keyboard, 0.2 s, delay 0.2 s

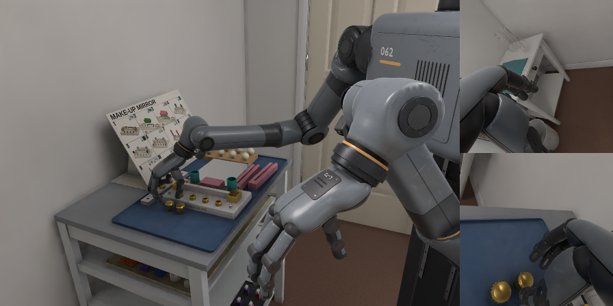R -207 508 901, 0 100 0, -98 0 -22, 36, tips 17 21 124, 26 73 124, 6 73 124, -13 40 66. L 79 303 354, 0 100 0, 96 0 28, 96, tips 17 13 122, 29 -106 123, 6 -107 125, -18 -107 121. Camera 1346, -2 38 92, 100 4 0

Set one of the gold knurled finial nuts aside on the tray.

R> f14 s1 x3 thumb 0 3 1 index 0 -2 0 middle 0 -2 0
